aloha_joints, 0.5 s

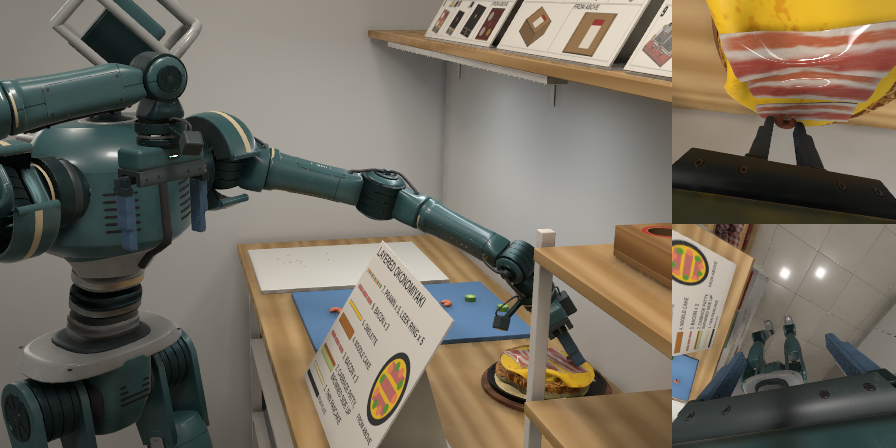R joints 127 43 -92 118 -55 97 -103, 323 -141 398, 0 0 -100, 0 -100 0, 110. L joints 70 48 -85 48 -120 50 51, 637 534 77, 43 33 -84, -61 79 0, 28. Torso joints 486. Base. Camera 1221 -893 711, -60 76 -25, 78 62 0
[1.219, 0.835, -1.475, 0.841, -2.088, 0.874, 0.885, 0.25, 2.224, 0.753, -1.610, 2.068, -0.955, 1.695, -1.796, 1.00, 0.486, 0.000, 0.000, 0.000]

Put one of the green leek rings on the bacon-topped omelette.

[1.210, 0.834, -1.479, 0.842, -2.101, 0.862, 0.899, 0.35, 2.224, 0.753, -1.610, 2.067, -0.955, 1.695, -1.796, 1.00, 0.486, 0.000, 0.000, 0.000]
